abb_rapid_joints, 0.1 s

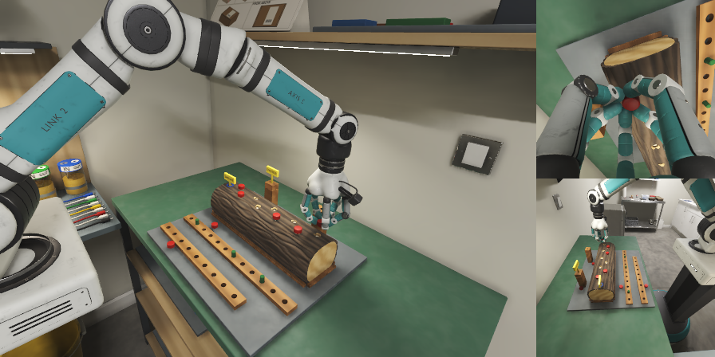R joints 18 40 80 0 60 -126, 659 -192 151, 0 0 -100, -31 95 0, 16, tips 0 -16 142, 15 -12 143, 6 18 143, -8 11 141, -12 -4 140. Torso joints 720. Base. Camera 132 -538 561, 62 66 -43, 74 -67 4
MoveAbsJ [17.9,40.0,79.9,0.0,60.0,-126.0], vmax, fine, tool0;
g_MoveTo 16.3;
Set_thumb [0.0,-15.7,141.5];
Set_index [15.1,-11.7,143.1];
Set_middle [6.1,18.2,143.0];
Set_ring [-8.2,10.7,140.7];
Set_little [-12.0,-4.1,139.9];
Set_torso [719.8];
Set_base [0.0,0.0,0.0];

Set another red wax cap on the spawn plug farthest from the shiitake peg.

MoveAbsJ [17.9,40.7,80.0,0.0,59.3,-126.1], vmax, fine, tool0;
g_MoveTo 1.2;
Set_thumb [0.0,-15.5,141.5];
Set_index [8.9,-3.5,139.2];
Set_middle [5.0,9.3,139.5];
Set_ring [-7.2,10.4,140.4];
Set_little [-11.9,-3.9,139.7];
